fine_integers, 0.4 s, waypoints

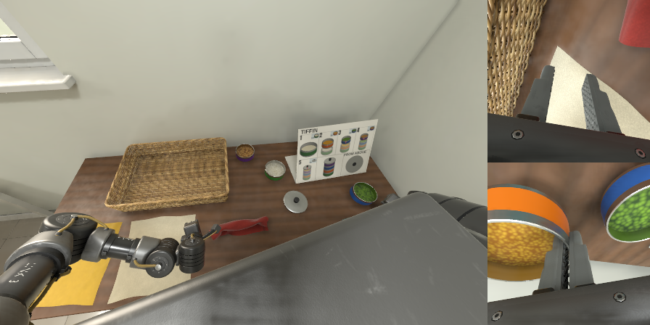R 167 -709 107, 15 -39 -91, 94 35 0, 4. L 366 99 96, 62 2 -79, -79 -1 -62, 30. Base. Camera 119 -23 816, 56 -19 -81, -32 -95 0
16678,-70907,10714,15729,22737,-3479,364,36600,9892,9553,-18443,18227,-6179,3043,0,0,0

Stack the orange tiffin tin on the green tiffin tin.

28672,-62908,13533,12179,24522,-2714,0,36640,9870,9523,-18447,18236,-6174,3043,-4,0,4
